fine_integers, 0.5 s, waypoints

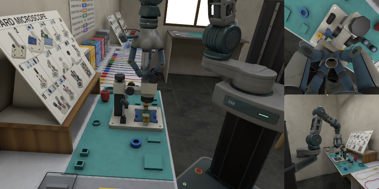R 387 -261 978, -3 1 -100, -79 -62 2, 20, tips 0 -20 156, 19 0 157, 0 20 157, -20 0 157. Base. Camera 868 204 1215, -64 -63 -43, -72 69 7
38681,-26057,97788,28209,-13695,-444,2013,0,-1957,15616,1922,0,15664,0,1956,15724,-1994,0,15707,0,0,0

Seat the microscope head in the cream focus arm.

38652,-26054,97706,28213,-13694,-470,3395,0,-2777,15673,2738,0,15715,0,2826,15769,-2827,0,15763,0,-1,-2
